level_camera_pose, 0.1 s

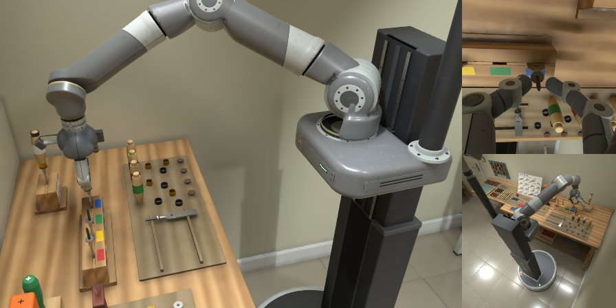R -392 708 979, -2 100 6, -27 -7 96, 18, tips 0 -22 175, 30 125 157, 0 19 178, -30 124 157. Base. Camera 1721, 1 54 84, 100 -1 0
R402677495498600506473493596018t500500500i500500500m500500500r500500500 B500500500

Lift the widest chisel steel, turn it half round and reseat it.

Rr500499501
